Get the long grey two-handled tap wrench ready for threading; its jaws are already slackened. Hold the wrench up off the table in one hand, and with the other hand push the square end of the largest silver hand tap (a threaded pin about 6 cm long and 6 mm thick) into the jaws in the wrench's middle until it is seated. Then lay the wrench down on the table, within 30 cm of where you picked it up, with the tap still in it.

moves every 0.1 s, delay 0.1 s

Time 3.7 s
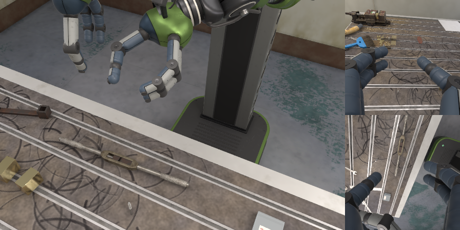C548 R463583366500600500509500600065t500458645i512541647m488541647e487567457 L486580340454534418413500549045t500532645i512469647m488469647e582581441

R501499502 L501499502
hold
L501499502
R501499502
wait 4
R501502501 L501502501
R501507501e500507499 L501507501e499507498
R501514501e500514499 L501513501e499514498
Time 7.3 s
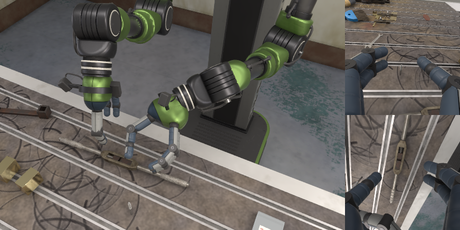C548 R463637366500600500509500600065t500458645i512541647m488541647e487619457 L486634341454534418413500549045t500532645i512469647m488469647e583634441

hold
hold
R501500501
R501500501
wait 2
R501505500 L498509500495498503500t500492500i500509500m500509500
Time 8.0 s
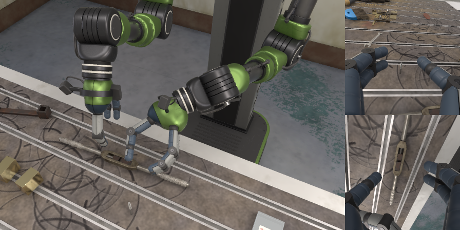C548 R463638366500600500509500600065t500458645i512541647m488541647e487623457 L486635341454534418413500549045t500532645i512469647m488469647e582637441

R501511500 L496519499490496505500t500497499i500503499m500503499
R501520500500501500500 L493531498485493508500t500486496i500511497m500511497
R501526499499502500500 L492537497483492509500t500495500i500505500m500505500
R501527499 L493537495484491508500t500497501i500503501m500503501
R501525499 L494534494487492506500t500500502i500502501m500502501
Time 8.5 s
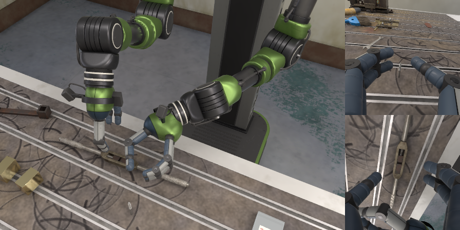C548 R463644365500600500510500600065t500458645i512541647m488541647e487624458 L483643340457518412410500544026t500522644i512478646m488478646e583638443

R501522499500501501500 L495530493489493505500t500495499i500504499m500504499
R501523498500501501500 L496527493492495503500t500482493i500514495m500514495
R502527498500502500500 L497523492495497502500t500497499i500502499m500502499
R502528498500502500500 L498519492t500491497i500508498m500508498
R502525499 L498514492t500509504i500494503m500494503
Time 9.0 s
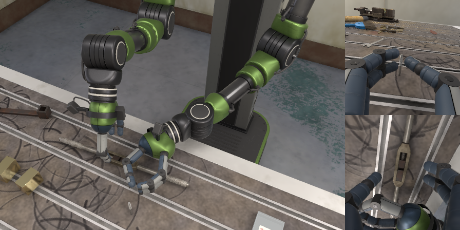C548 R464654364500600500512500599065t500458645i512541647m488541647e488625461 L481655337463505407407500537010t500513642i512486644m488486644e580637442

R501518500 L498511494
R501511500 L499506496
hold
hold
hold
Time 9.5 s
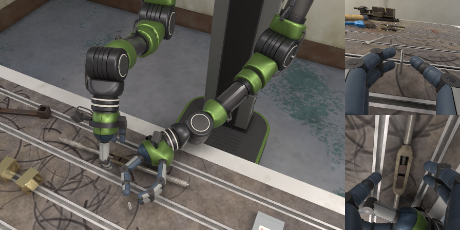C548 R464660364500600500513500599065t500458645i512541647m488541647e489627462 L481658334463505407407500537022t500520645i512481646m488481646e577635439

hold
R500502501t500504500i500496500m500496500 L499500499t500497500i500502500m500502500
R500505501t500505500i500495500m500495500 L498500496t500495498i500504499m500504499
R500509501500501500500t500505500i500495500m500495500 L498501493t500498500i500502500m500502500
R501510501t500505500i500495500m500495500 L497501492t500494498i500505499m500505499
R501511501t500505500i500495500m500495500 L497502491t500502501i500499500m500499500
R501511501t500505500i500495500m500495500 L497503491t500495499i500504499m500504499
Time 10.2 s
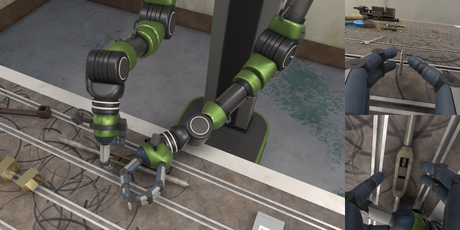C548 R464662364500600500513500599056t500463645i512536647m488536647e489627463 L480659333463505407407500537015t500517645i512484646m488484646e576634437

R501511501t500505500i500495500m500495500 L497503492t500503502i500498501m500498501
R501511502t500505500i500495500m500495500 L498503492t500502501i500499501m500499501
Rt500505500i500495500m500495500
Rt500505500i500495500m500495500
R500501501t500505500i500495500m500495500
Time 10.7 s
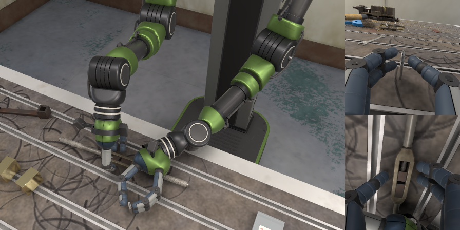C548 R464667364500600500513500599040t500471645i512528647m488529647e490627464 L479660329463505407407500537016t500518646i512484647m488484647e573632434

Rt500505500i500495500m500495500 L500499500
Rt500505500i500495500m500495500
Rt500505500i500495500m500495500
Rt500505500i500499500m500495500
Rt500499500m500495500
